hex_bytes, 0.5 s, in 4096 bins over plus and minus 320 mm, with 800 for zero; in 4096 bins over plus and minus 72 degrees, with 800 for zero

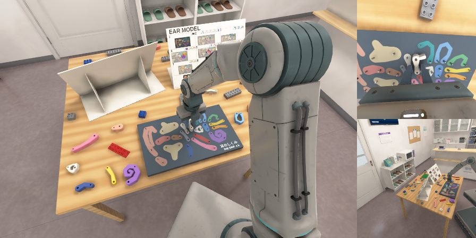R 52 645 436, 0 100 0, 90 0 43, 23. Base. Head 27 54. Camera 698, 0 81 58, 100 0 0

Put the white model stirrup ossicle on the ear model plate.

81F5A07468008076C4851800800800800800
